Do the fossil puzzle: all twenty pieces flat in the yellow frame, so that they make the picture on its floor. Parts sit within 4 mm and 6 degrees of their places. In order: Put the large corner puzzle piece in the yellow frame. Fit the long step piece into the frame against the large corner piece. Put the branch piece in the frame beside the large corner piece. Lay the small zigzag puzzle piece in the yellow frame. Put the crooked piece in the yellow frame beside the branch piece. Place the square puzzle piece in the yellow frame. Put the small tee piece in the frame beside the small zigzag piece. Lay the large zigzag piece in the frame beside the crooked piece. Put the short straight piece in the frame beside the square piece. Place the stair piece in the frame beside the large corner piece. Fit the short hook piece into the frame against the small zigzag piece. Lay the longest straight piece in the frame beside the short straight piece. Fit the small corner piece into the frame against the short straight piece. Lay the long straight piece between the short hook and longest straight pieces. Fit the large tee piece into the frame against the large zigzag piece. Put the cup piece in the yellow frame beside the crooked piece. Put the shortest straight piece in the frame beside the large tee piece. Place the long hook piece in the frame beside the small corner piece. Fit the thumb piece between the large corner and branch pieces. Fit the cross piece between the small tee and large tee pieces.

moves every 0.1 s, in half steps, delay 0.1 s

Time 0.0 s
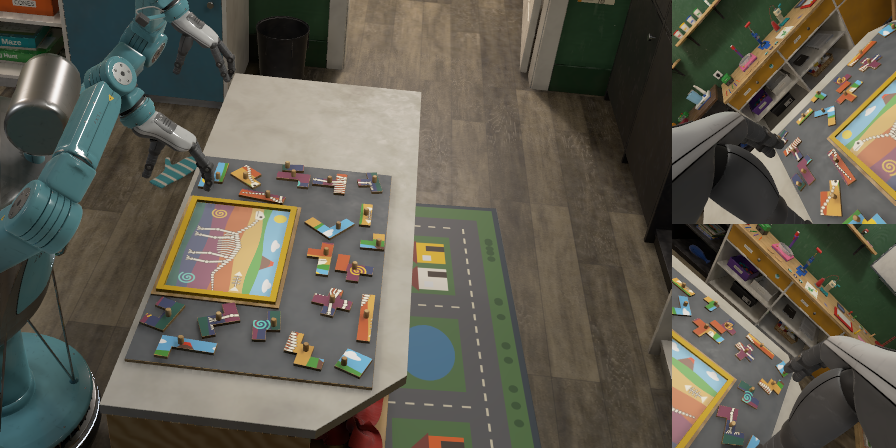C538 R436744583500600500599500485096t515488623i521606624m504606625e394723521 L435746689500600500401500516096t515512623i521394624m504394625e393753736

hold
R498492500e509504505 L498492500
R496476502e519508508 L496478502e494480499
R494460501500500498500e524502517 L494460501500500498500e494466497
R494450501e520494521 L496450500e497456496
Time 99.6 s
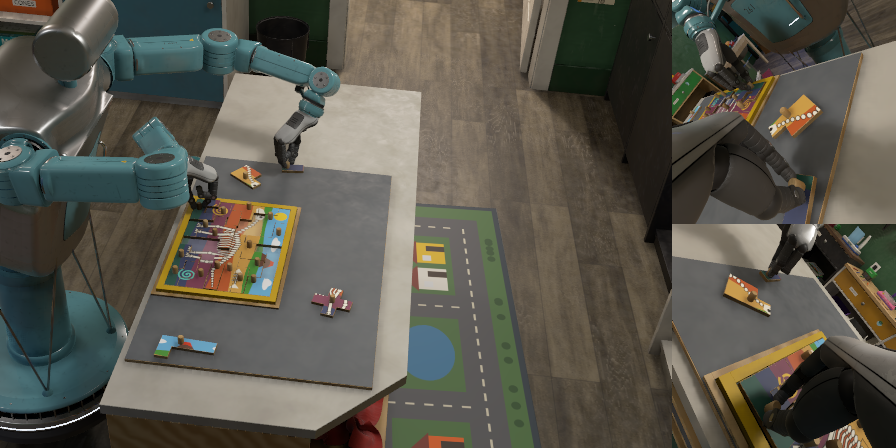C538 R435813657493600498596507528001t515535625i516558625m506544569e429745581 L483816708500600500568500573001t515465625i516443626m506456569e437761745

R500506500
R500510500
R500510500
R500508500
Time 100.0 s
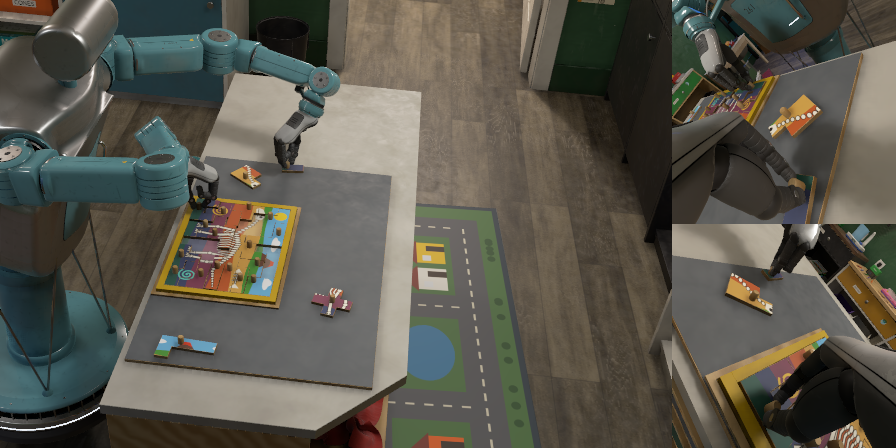C538 R434815657493600498595508529001t515535625i516558625m506544569e430746581 L483816708500600500568500573001t515465625i516443626m506456569e437761745

R500506500
hold
hold
hold
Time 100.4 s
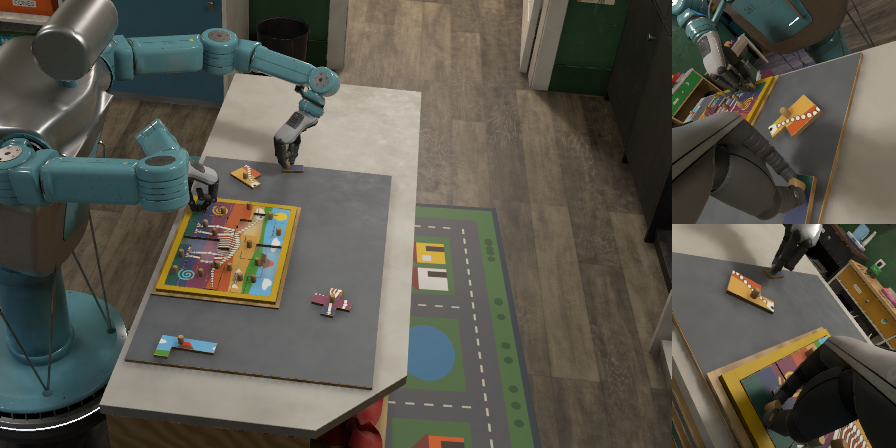C538 R434816657493600498596507529002t515534624i516558625m506544569e430747581 L483816708500600500568500573001t515465625i516443626m506456569e437761745

R500504500t500502499i500499500
Rt500499500i500499500
Ri500501500
R500498500t500498500i500502500 L500498500
R500480500t500498500i499503500 L500480500
R500462496t500497500i499504500 L498458496
R499456472502492500500t500494500i499506500m500500502 L481442474500502500500e495468513
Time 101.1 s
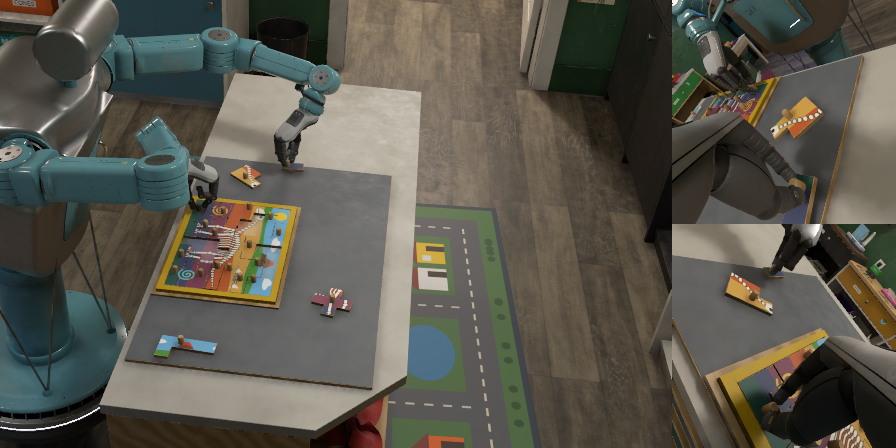C538 R435812657493600498596508529005t515532625i516561625m506544569e429745581 L483812708500600500568500573001t515466625i516443626m506456569e437760746

R503464443502480500500e470474416 L465444445e493468515
R505478407502468500500m500500502e448488372 L446464415500504500500e495480511
R505492383502460498500i500502501m500500502e421504343 L434484396498506500500e500492500
R504500371504456498500m500500502e394516339 L427498384498506500500e507498487
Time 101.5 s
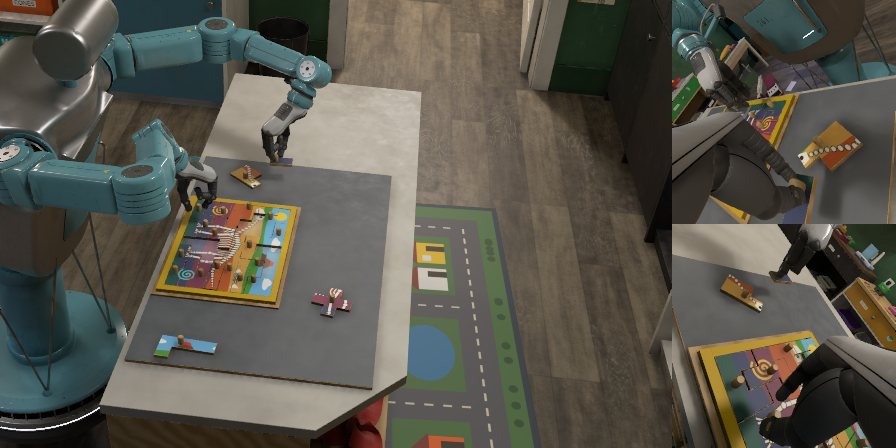C538 R435807639494600498587506548013t515527625i515566625m506544572e418742556 L473804692500600501570499571001t515466625i516443626m506456569e436755748

R505500369504456500500 L424500383498506500500e512498475
R506498371502456498500m500500502 L425500387e516498462
R506500375502456498500 L429500388498504502500t501495499m500500499e517498452
R506502375502456498500 L429502388498506502500e519498444
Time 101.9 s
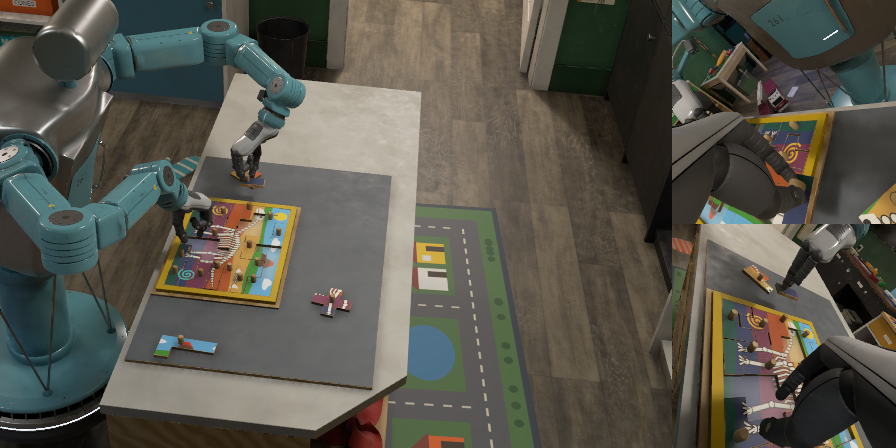C538 R436807612495600499568503573013t515527625i515566626m506544574e391747530 L457804668500600500573500569001t515466625i516443626m506456569e439754741

R508500375500456498500 L429502388500506500500e520498432
R506500373500456498500 L429500388500506500500e517498426
R504500371500454498500 L429500388498506500500e514496418
R504500371500454498500 L434500396498506500500e508496419
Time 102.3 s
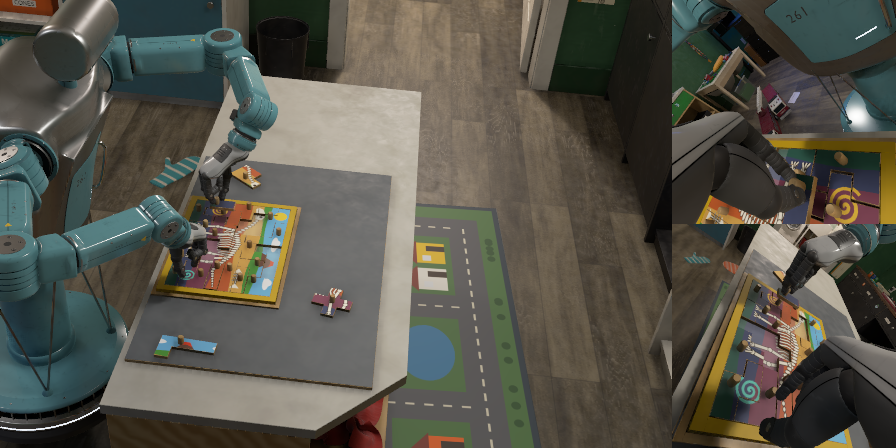C538 R438807585497600500542501591013t515527625i515566626m506544574e373753522 L442804644500600501576499565001t515465625i516443626m506456568e443753725

R506500375500454498500 L441502407498504500500e504496419
R505500385500458498500 L457514434498502500500
R504502399500462498500 L476534464
R502510417498470498500 L491538487
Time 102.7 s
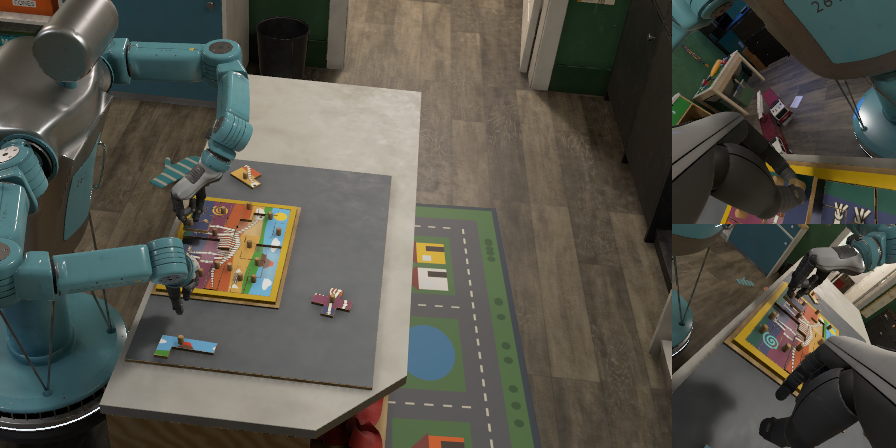C538 R439807561500600501514499599013t515527625i515566626m506544574e370754522 L432807630500600500577500563001t515465625i516443626m506456568e443754712

R504518437498476500500 L498534496
R502524462496484500500 L500520500
R500524484
R500518498498498500500
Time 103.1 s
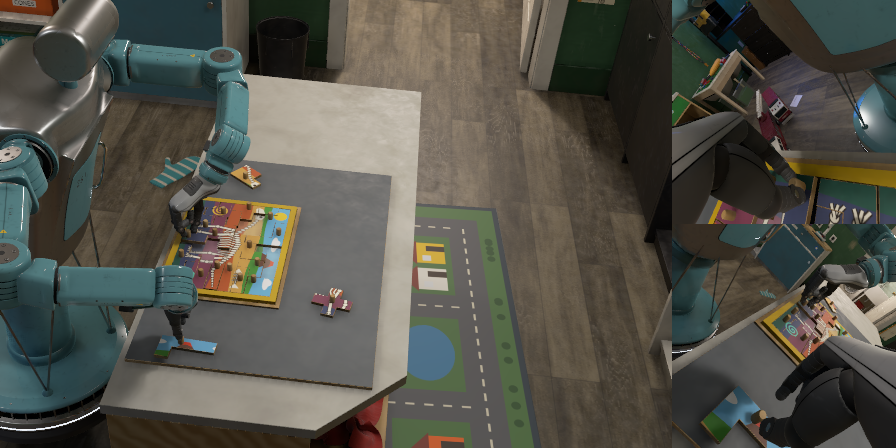C538 R439811551500600500502500600013t515527625i515566626m506544574e372755522 L432812629500600500577500564001t515465625i516443626m506456568e443757712

hold
hold
hold
R500506502 L500502500
R500512502t500504500i500496500 L500506500498500500500
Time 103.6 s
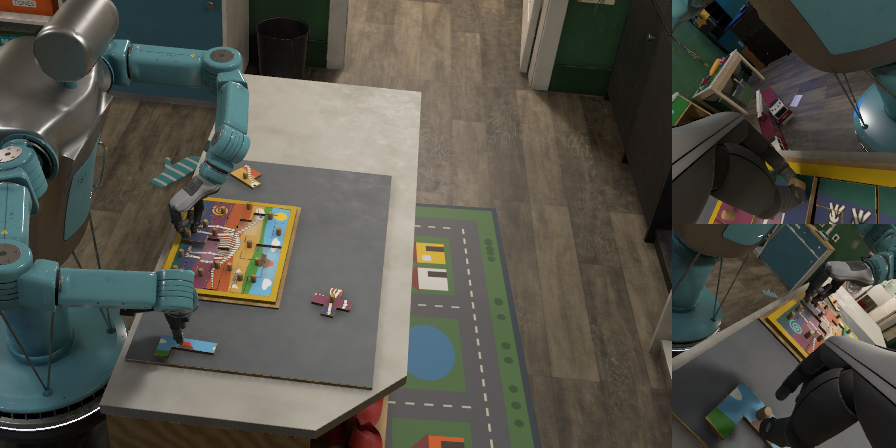C538 R439812552500600500502500600013t515527625i515566626m506544574e373756522 L432812629500600500577500564001t515465625i516443626m506456568e443757712

R500518502t500506500i500494500 L500508500
R500518500i500493500 L500508500
R500512500t500505500i501493500 L500508500
R500506500t500505500i501493500 L498508500
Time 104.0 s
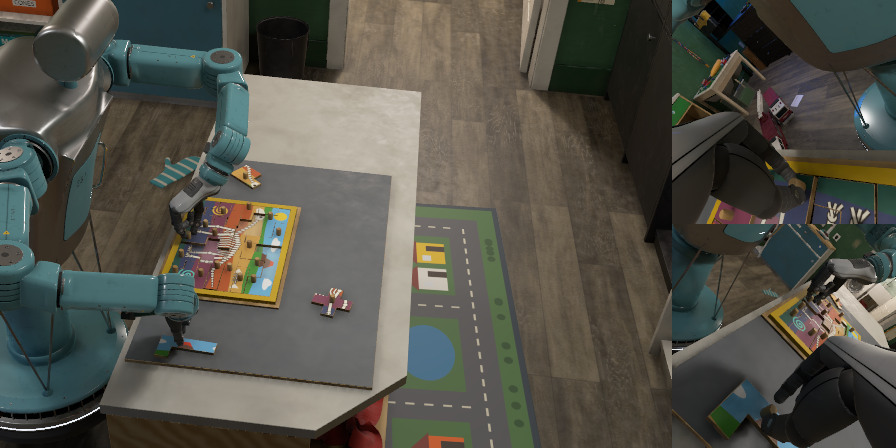C538 R439816552500600500502500600005t515532625i515560626m506544574e373756522 L432814629500600499577501564001t515465625i516443626m506456568e443758712

Rt500505500i501493500 L498506500
R500502500t500502499i500496499 L498506502
Rt501504498i501495497m500499498 L498504502
Ri501495497m500500497 L498502502
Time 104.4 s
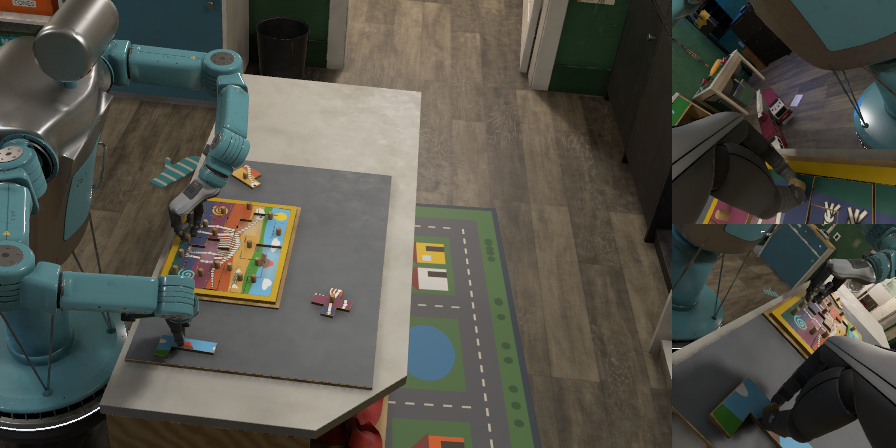C538 R439816552500600500502500600002t515534625i516557627m506544574e373756522 L431815629500600499577501564001t515465625i516443626m506456568e443759712

hold
Rm500500497
hold
hold
R500480500m500500498 Lt501498499i500502499
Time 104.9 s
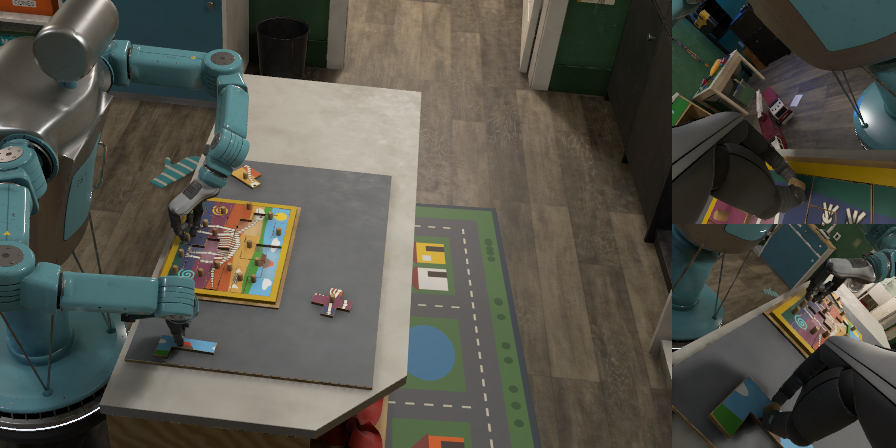C538 R439816552500600500502500600002t515534624i516557626m507544570e373756522 L431815629500600499577501564001t515465625i516443626m506456568e443759712

R502458504500504500500 L500502500t500501500i500501500
R514444525500516500500 Li500499500
R531444551500532500500 L500496500t500502500i500498500
R550464582500552500500e517482504 L500478502t500502500i500497500
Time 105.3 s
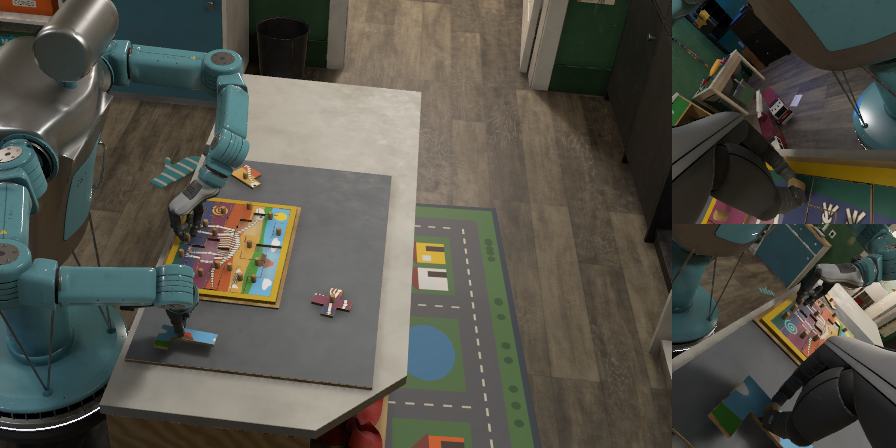C538 R441807555500600500510500600002t515534624i516557625m507544568e373754522 L431815629500600499577501564003t515467625i516442626m506456568e443759712

R564484602500568500500e525478508 L503460506t500503500i500497500
R567496608500574500500 L511460529t500507500i499492500m500500502
R567500608502574500500 L523470556t500505500e501482548
R564502606502570498500 L534486581i499495500m500500502e497490573
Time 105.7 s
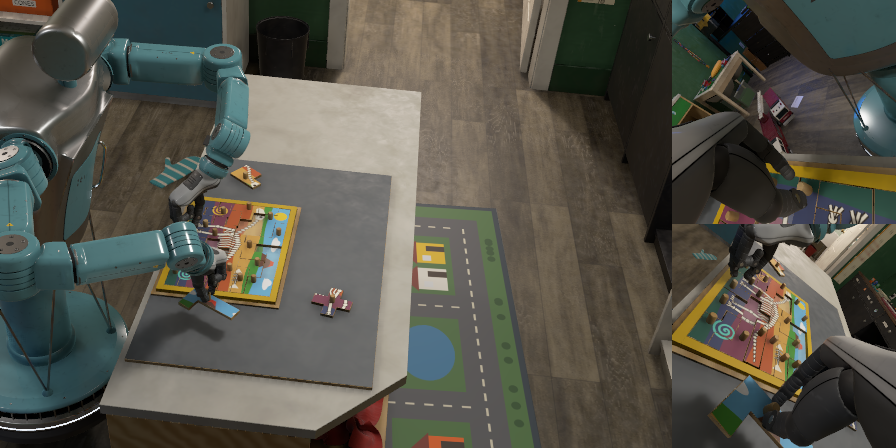C538 R454804576499600499555502584002t515534624i516557625m507544568e381750525 L433808634500600499577500564010t515472625i516436626m506456569e443755718

R562500601502566498500 L539494597m500500502e492498583
R560498599502564498500 L542498606m500500502e486502586
R560500597500564498500e596480563 L545500608m500500502e482504582
R560502597500564498500 L547502610502500502500m500500502e477504579
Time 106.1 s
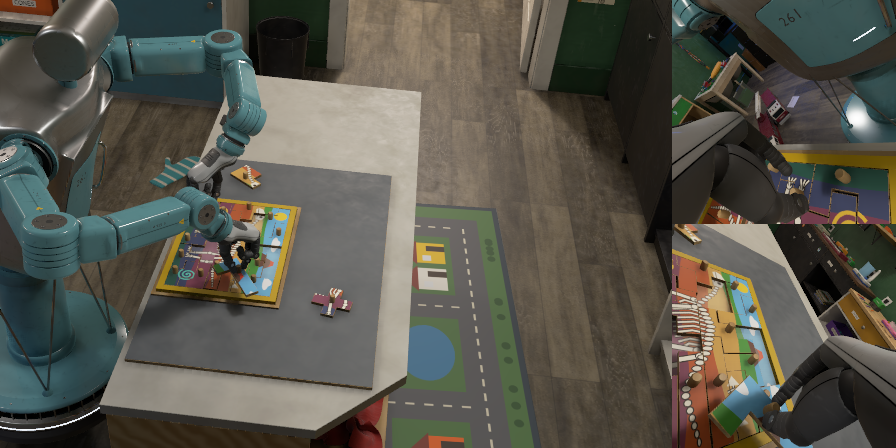C538 R467804597499600500587501549002t515534624i516557625m507544568e399743535 L441807654500600499577501564014t515473625i515433626m507456571e440755737

R557502593500562498500 L549502616e473502575
R552506581500556498500 L550500620502500500500m500500502e469502571
R536522557500540498500 L545500612e470502561
R519538530500522498500 L539504597e474502547
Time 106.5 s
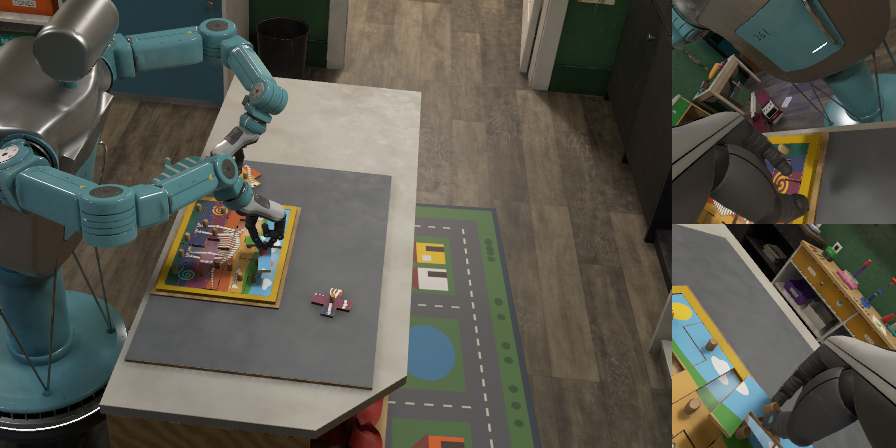C538 R478805616499600500600501509002t515534624i516557625m507544568e417742553 L452807679500600499577501564014t515473625i515433626m507456573e434756752

R507538509 L532510577
R502528502 L524516558
R500514500 L513524531
L505526510502500500500
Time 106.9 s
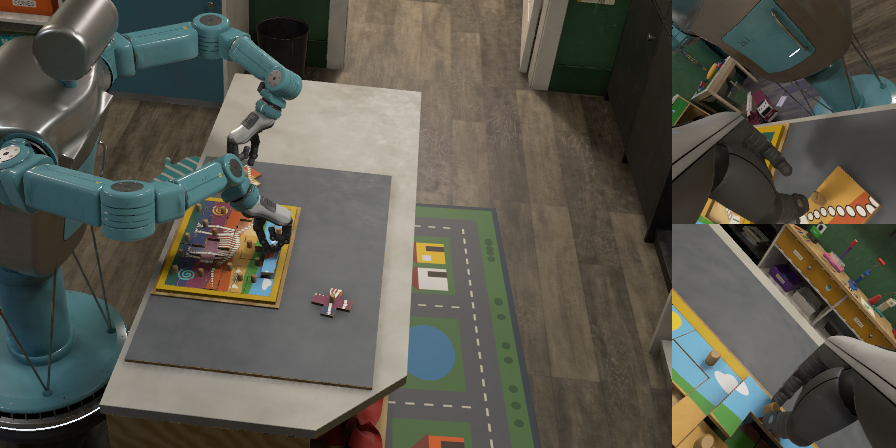C538 R480812618500600500600500503002t515534624i516557625m507544568e419745556 L458809694500600499577501564014t515473625i515433626m507456574e431758758

R500500500
hold
hold
R500502500499502506500 L500508498
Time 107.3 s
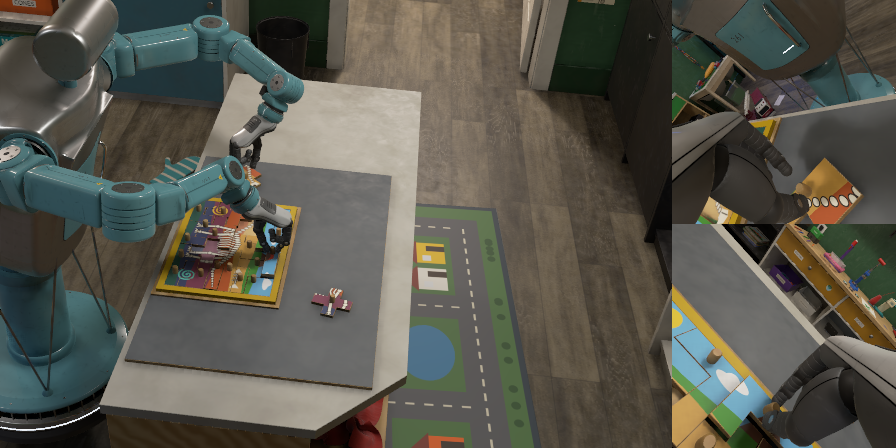C538 R480812618500600500600500503002t515534624i516557625m507544568e419745556 L458812695500600500577500564014t515473625i515433626m507456574e431758757

R502502498497502510500 L500516496t500496500i500505500
R502502500 L500518496t500494500i500507500
R502504500 L500516498t500494500i500507500
R500506500 L500512500t500494500i501507500
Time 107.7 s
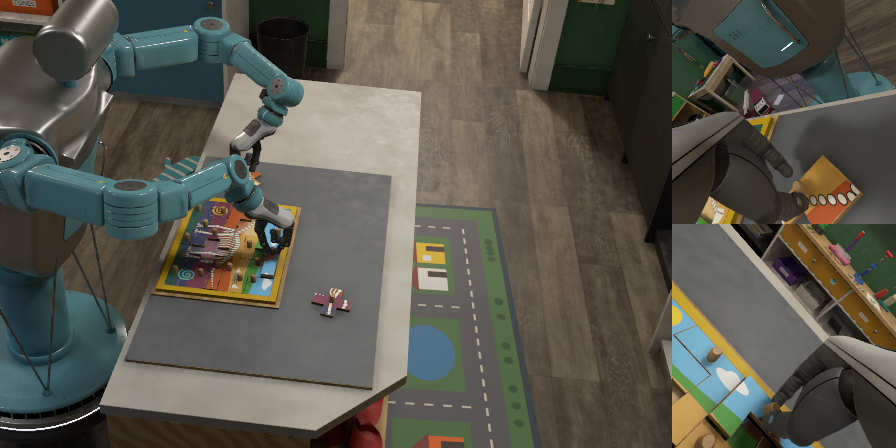C538 R480812618495600499600505502002t515534624i516557625m507544568e420745557 L458815694500600500577500564007t515469625i515438626m507456574e431760757

R500508500 L500508500t500494500i501507500
R498510500 Lt500494500i501507500
R498510500 Lt500497499i500504499
R500508500 L500502500t501495498i501506497m500500498
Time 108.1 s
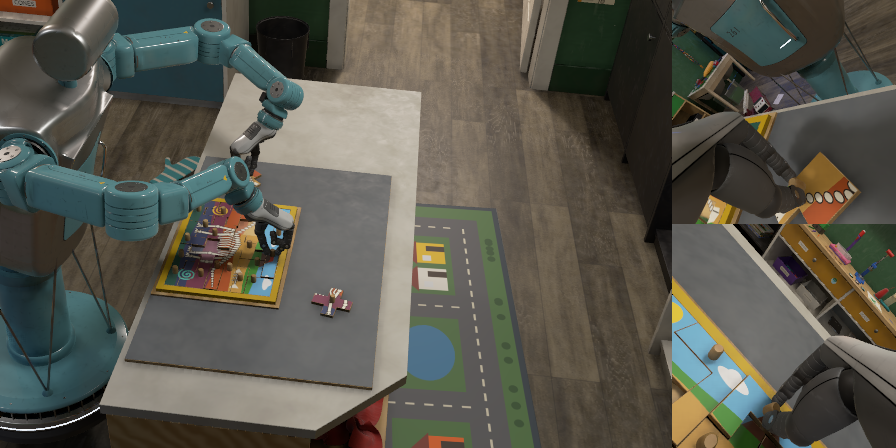C538 R480814618495600499600505502002t515534624i516557625m507544568e420746557 L458816694500600500577500564001t515466625i516443627m507456574e431760757

R502506500 Lm500500497
Lm500500497
Li501504498m500500497
hold
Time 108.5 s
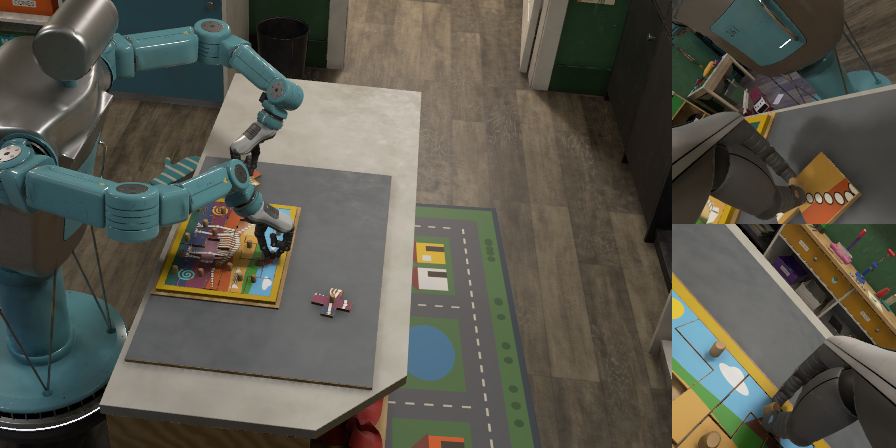C538 R480815618495600499600505502002t515534624i516557625m507544568e420746557 L458816694500600500577500564001t515465625i516443626m507456571e431761757

hold
Rt500502500i500498500 L500480500
R500502500t501500500i500499500 L500460498500498500500e498476504
Rt500499500i500501500 L503446488500484500500t500496499m500500498
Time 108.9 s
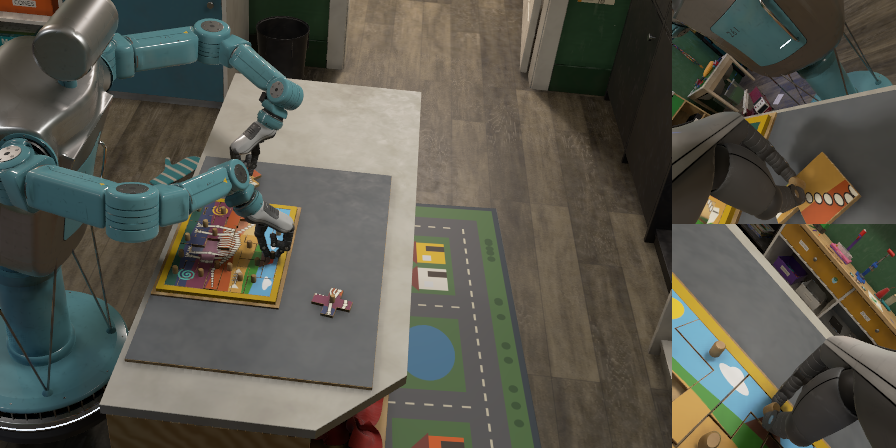C538 R480815618495600499600505502002t515533624i516557626m507544568e420746557 L458814694500600500577500564001t515465625i516443626m507456570e431758757

R500496500500500502500t500498500i500502500 L508444475500466500500
R500480500t500498500i500503500 L510460461500444500500
R502464498500498500500t500497500i500503500 L511482449500426500500e488484517
R515462485500494498500t500495500i499508500m500500502 L513494443500418500500e486482517
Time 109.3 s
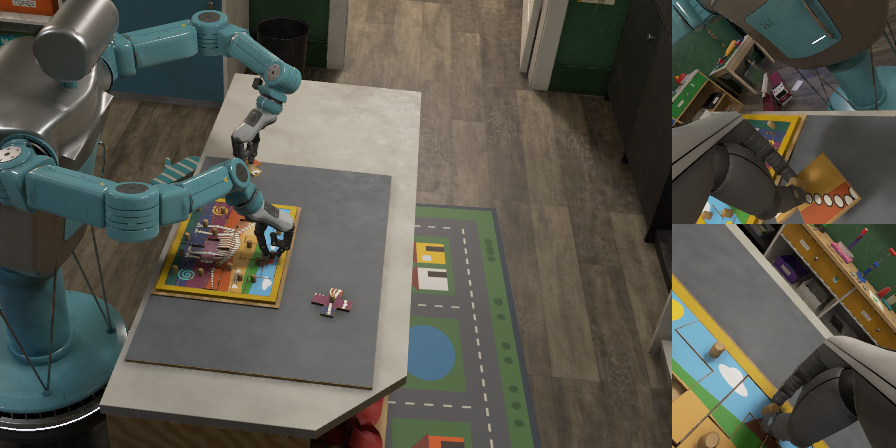C538 R480812618495600499600505502006t515531624i516559626m507544568e420745557 L460804688500600501554499584001t515465625i516443626m507456568e430754760

R533466467500490498500t500497500 L515498442498414500500e489482513
R557480444502482498500t500498500m500500502 L514500440498414498500e493474507
R575494428502476498500m500500502 L514502440498416498500e501464492
R579498424502476496500m500500502 L513500443498422498500
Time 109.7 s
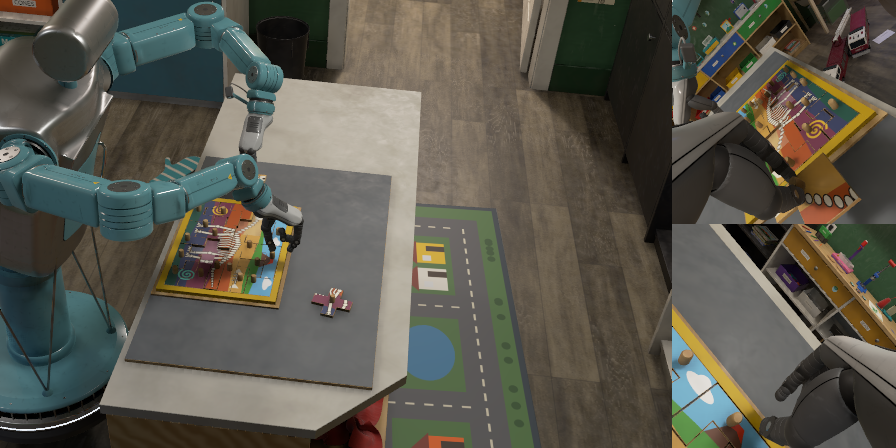C538 R489807609496600499599504513012t515528624i515566626m507544570e417745553 L463804676500600501495499600001t515465625i516443626m507456568e428748760

R574500429502476496500m500500502 L511500447498426500500
R566502435502478496500m500500502 L511500449500428500500
R561502442500480496500 L513500449500428500500e527486449
R553504449500482496500m499500502 L513500449498424498500e532498437
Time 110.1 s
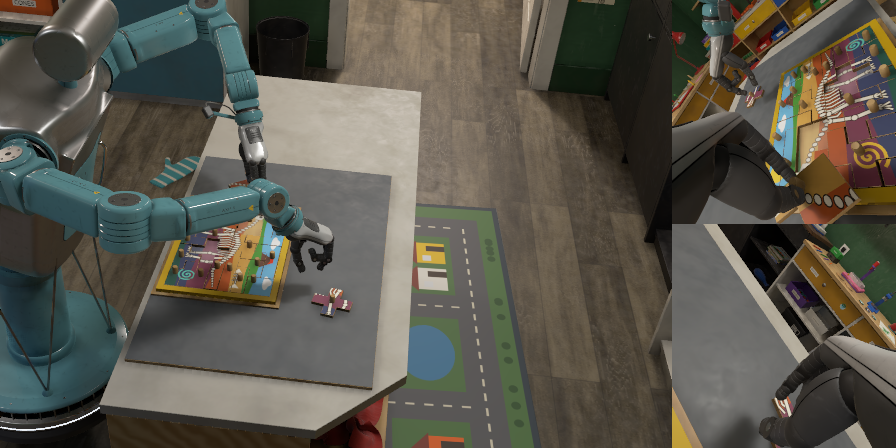C538 R504807595498600500596502529013t515527624i515567626m507544573e419751554 L465804664500600501445499583001t515465625i516443626m507456568e433741751

R544512458500486498500 L515500446498420498500
R533520467500490498500 L513500445498422498500
R518526482 L511502449500428500500
R506522495 L510510459500442500500
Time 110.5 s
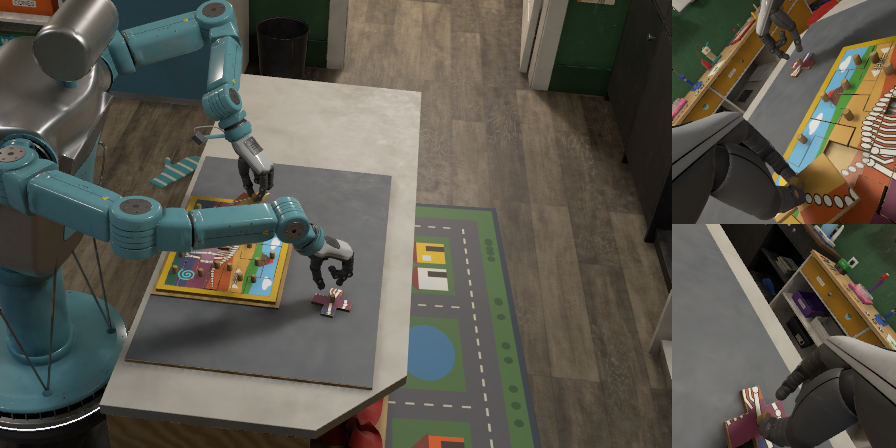C538 R512810586499600500593501537013t515527624i515567626m506544574e422757558 L468804653500600500409500541001t515465625i516443626m507456568e440741733

R500512500 L507526473500460498500
L503536486500478498500e508514461
L501534494498490500500e504512482
L500524498
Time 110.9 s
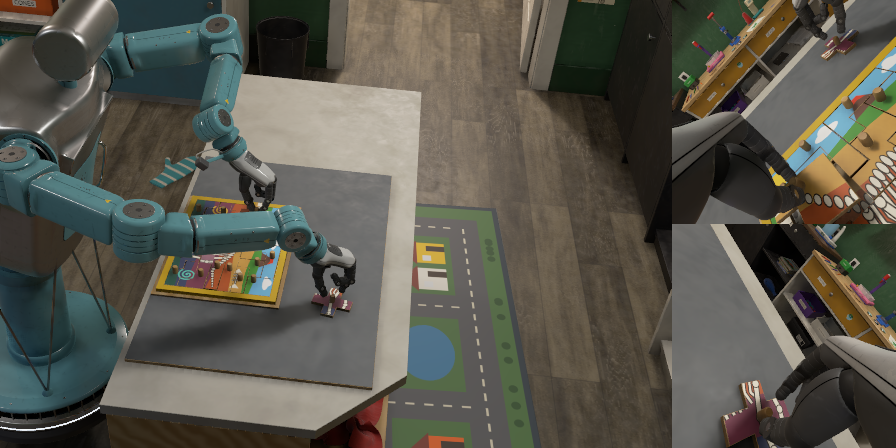C538 R513812586500600500593500537013t515527624i515567626m506544574e422757558 L469810648500600500401500517001t515465625i516443626m507456568e442743723

L500514500500500500500
L500504500
hold
hold
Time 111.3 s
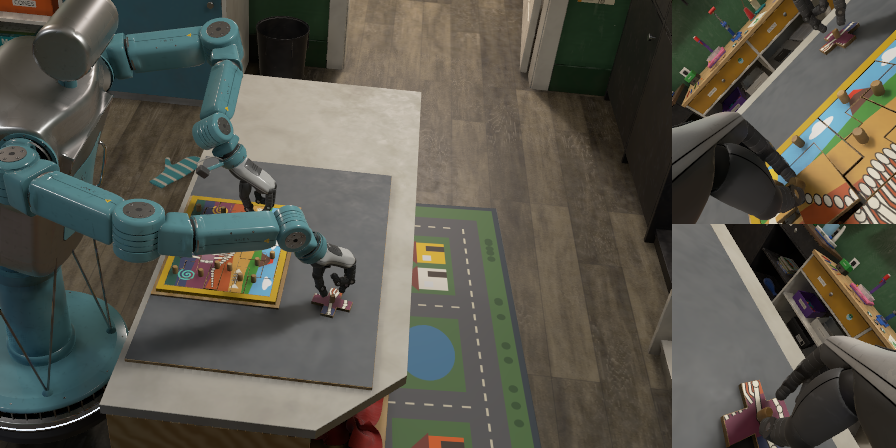C538 R513812586500600500593500537013t515527624i515567626m506544574e422757558 L469812648500600500401500516001t515465625i516443626m507456568e442744723

hold
R502506500 L500500502498494504500
R504514502t500503500i500496500 L500502504497488508500
R504518502t500505500i500493500 L500504504497490506500
R502516500t500505500 L498504502
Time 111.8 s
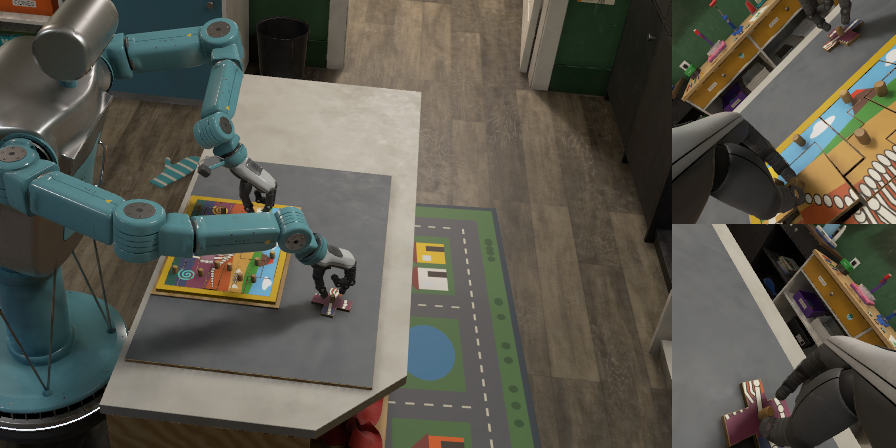C538 R513814586500600500593500537011t515528624i515565626m506544574e422759559 L469812648497600498401497511001t515465625i516443626m507456568e442745723

R500512500t500505500i501493500 L498506500
R500508500t500505500i501493500 L500508500
Rt500505500i501493500 L500510500t501496499
Rt500501500i500496499 L500508500
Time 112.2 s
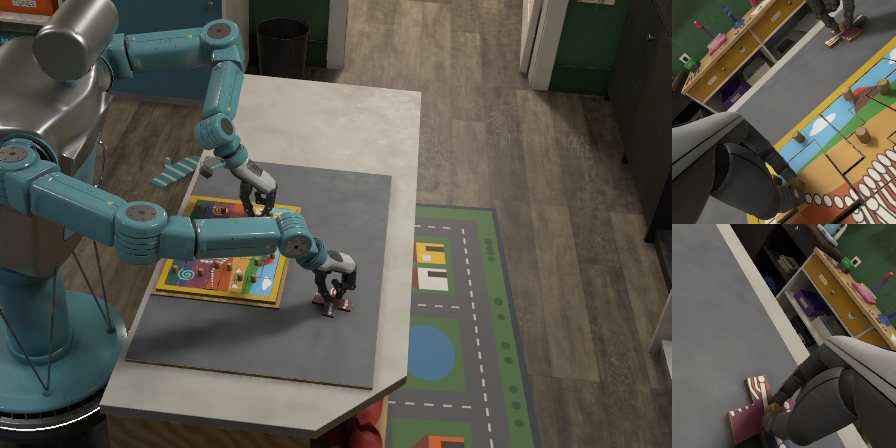C538 R513816586500600500593500537002t515534625i516558627m506544574e422760559 L469814648496600498401497510001t515465625i516443626m507456568e442746723

Rt500504498i501494497m501500498 L500508500
Rm501500497 L500508500
Ri501496498 L498504500
Rm500500497
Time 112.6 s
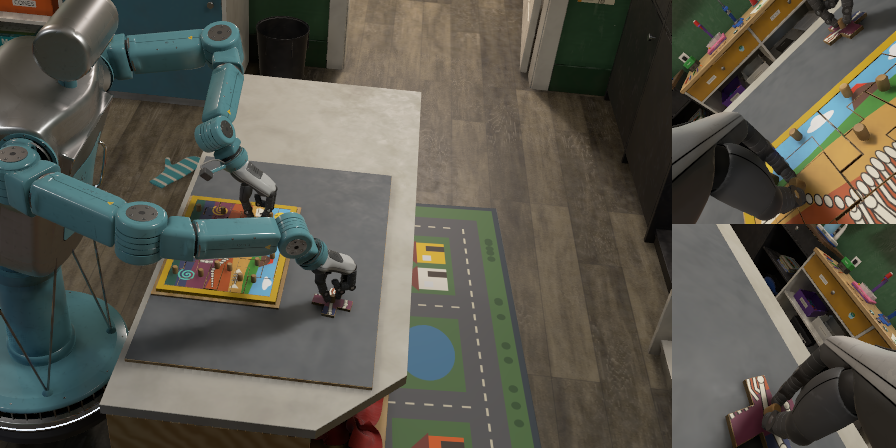C538 R513816586500600500593500537002t515533624i516556625m507544572e422760559 L469815648496600498401496510001t515466625i516443625m507456568e442747723

hold
Rt501504499m500500497
hold
hold
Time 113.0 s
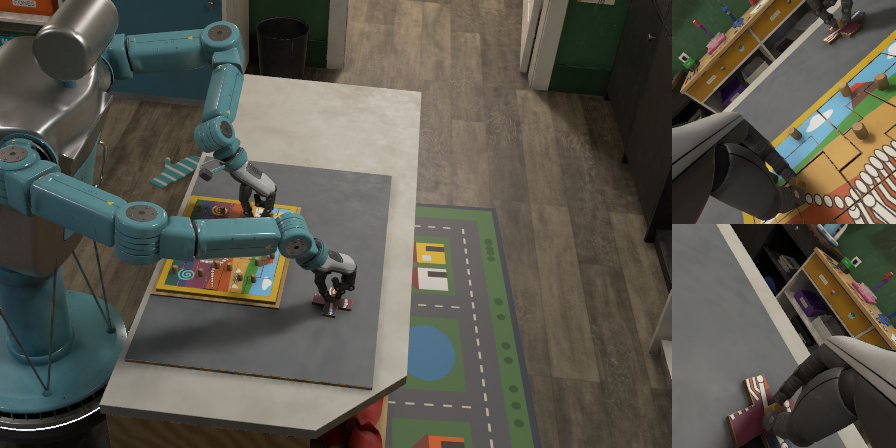C538 R513816586500600500593500537002t515533624i516557626m507544569e422760559 L468815648496600498401496510001t515466625i516443625m507456568e442747723

R500480500 L500502500t501497499i500502499
R496458502500502500500 Lt500499500i500501500
R475444514500514500500e481448472 Lt500501500i500499500
R450444525500530500500 L500496498t500502500i500499500
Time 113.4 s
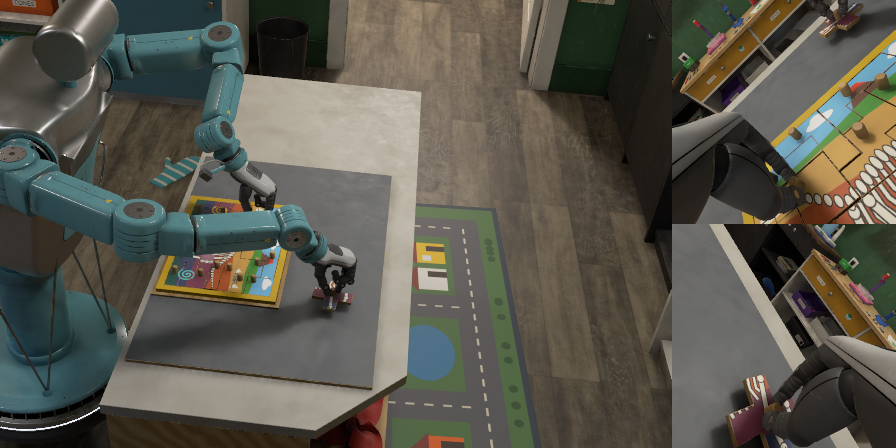C538 R511809588500600500594500534002t515533624i516557626m507544569e421754557 L469815648496600498401497510002t515466625i516442626m507456568e442747723

R429464535500542500500 L498482500t500503500i500498500
R418484542500550502500e471458469 L500468500t500503500i500497500
R408498549500556502500 L500454504t500506500i499492500m500500502
R397500556502564502500 L499430510500504502500e488454521
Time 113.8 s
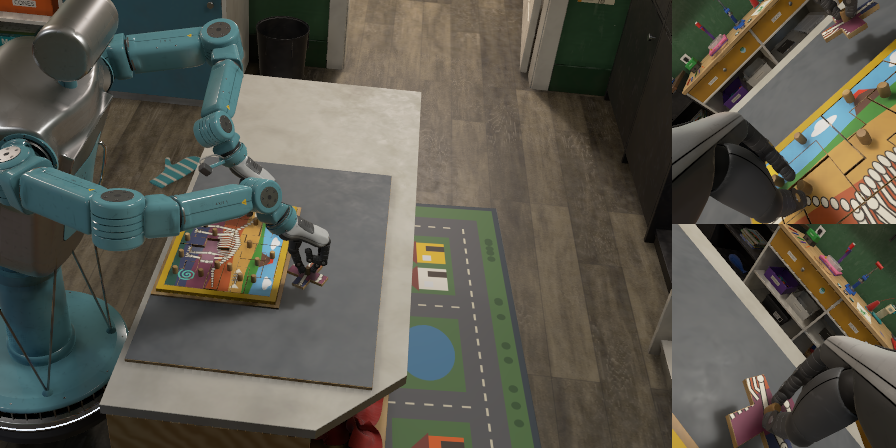C538 R495804596500600499600500500002t515533624i516557626m507544569e415744550 L468809648496600498401497510008t515470625i516439626m507456568e442744724

R387498561502572500500 L495418533500514500500t500503500m500499503
R382498564500574500500 L489434575500530498500m500500502
R384500563500574502500e534478559 L485462612500542498500m499500502
R383502561500572502500e539480575 L482484630500550498500m499500502
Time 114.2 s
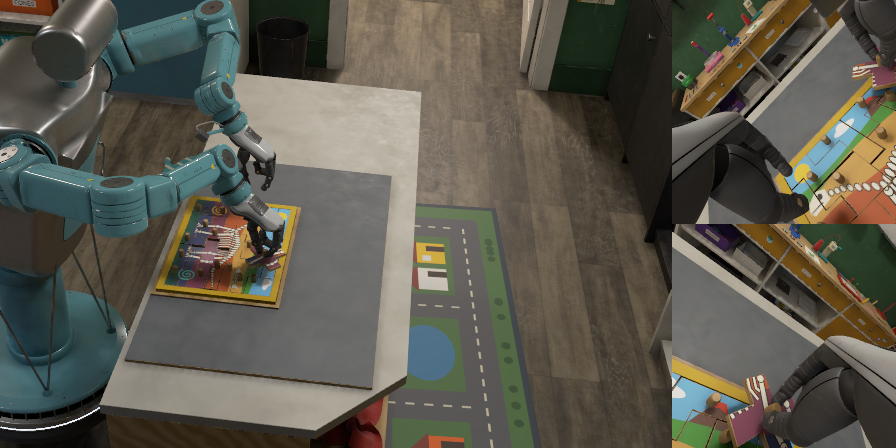C538 R471804608501600501586500450002t515533624i516557626m507544569e418739556 L466796663497600499404497529013t515473625i515434626m507456571e435737744

R387500557498570502500e540486581 L481494634500552498500
R397502554498564504500e534480587 L481500634500552498500m500500502
R414512546500552504500e522466586 L481502634500552498500
R439526532500538504500e515474569 L481502634502552498500
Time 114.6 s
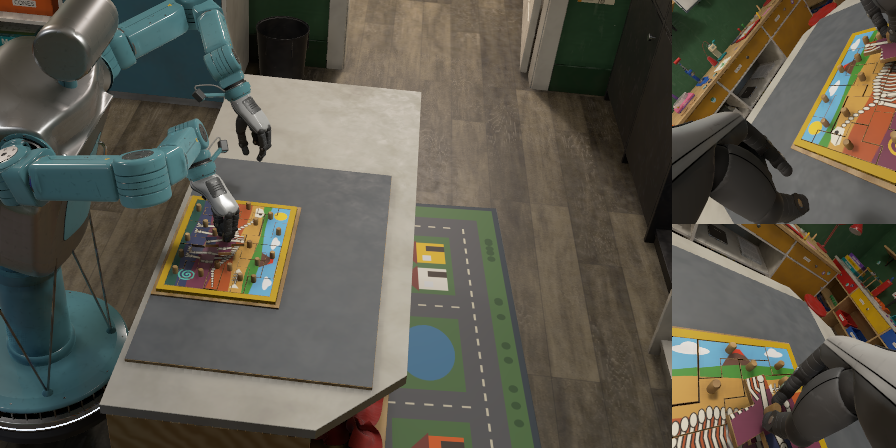C538 R450805619501600500556499417002t515533624i516557625m507544569e424733573 L462795691499600499422500563014t515473625i515434626m506456573e414745774

R462536520500524504500e511490551 L482500630502550498500m500501501
R483536510e509504529 L487500618502546500500
R494526505 L488500602502542500500
R498516500 L488504584502534500500
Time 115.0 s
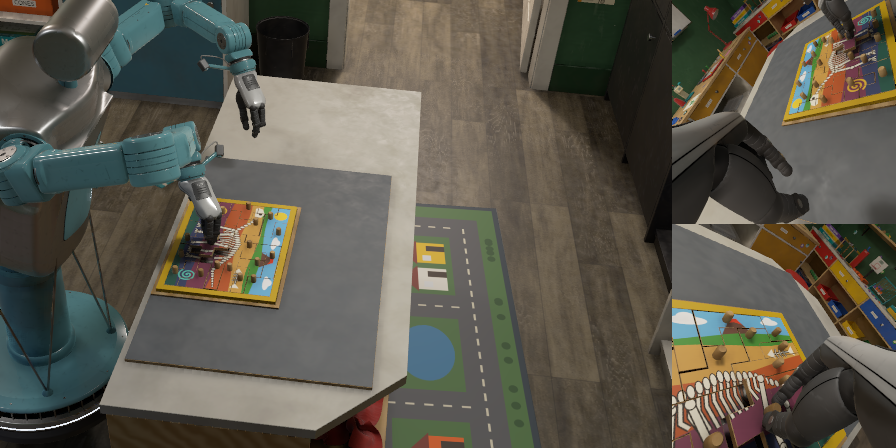C538 R445811622500600500547500412002t515533624i516557625m507544569e426733580 L459795716500600499447501585013t515473625i515434626m506457574e396752786

L492508563502526500500
L495514537502514500500
L498518516502506500500
hold
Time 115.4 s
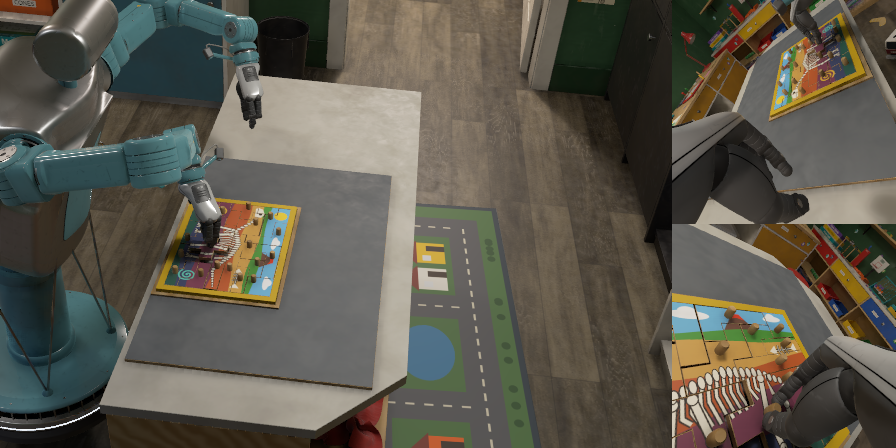C538 R444812622500600500547500412002t515533624i516557625m507544569e426734580 L458798725500600499458501591013t515473625i515434626m506457574e391754788

L500504502
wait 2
R502502500
R504504498500498500500
R502506498
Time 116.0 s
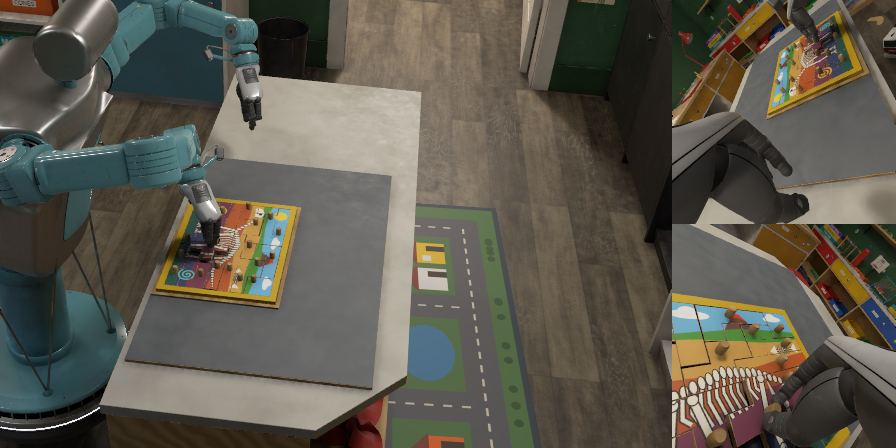C538 R445812622500600500547500412002t515533624i516557625m507544569e426734579 L458798725500600500458500591013t515473625i515434626m506457574e391754788

R500508498
R500510500
R500510500
hold
